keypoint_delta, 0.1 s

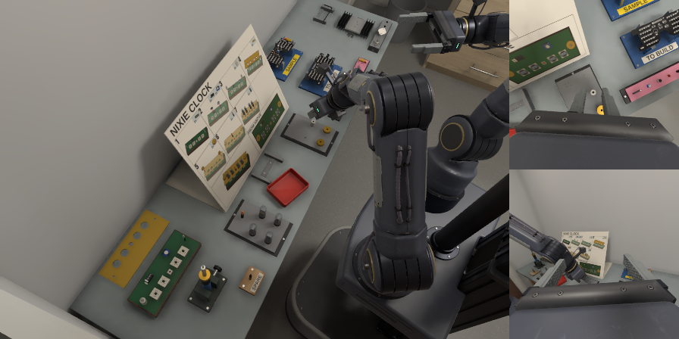R 433 649 814, -100 7 -6, -6 5 100, 110. L 231 881 736, -24 90 37, 84 0 54, 28. Camera 1759, 5 86 52, 100 -5 0

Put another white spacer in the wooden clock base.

R500500500500500499500500499 L500518500500499500500499500
